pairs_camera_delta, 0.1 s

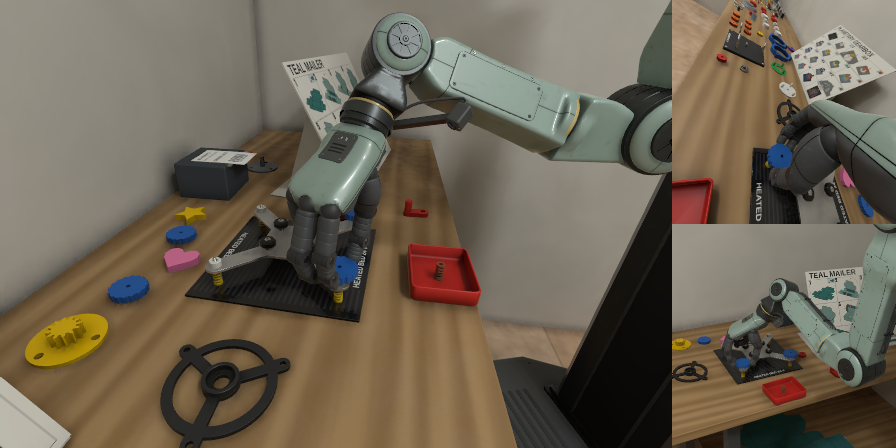R 4 49 441, -1 88 48, -63 36 -69, 39, tips 18 26 148, 31 84 149, 8 84 150, -14 52 68. Camera 317, 2 -88 -48

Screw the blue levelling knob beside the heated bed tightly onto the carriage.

position x=+1 y=+1 z=+1 rotation rx=-0.5 ry=+14.9 rz=+8.4 grip=-15 thumb thumb_x=+2 thumb_y=+18 thumb_z=-4 index index_x=-1 index_y=-8 index_z=-2 middle middle_x=-1 middle_y=-9 middle_z=-3 ring ring_x=+0 ring_y=+0 ring_z=+0
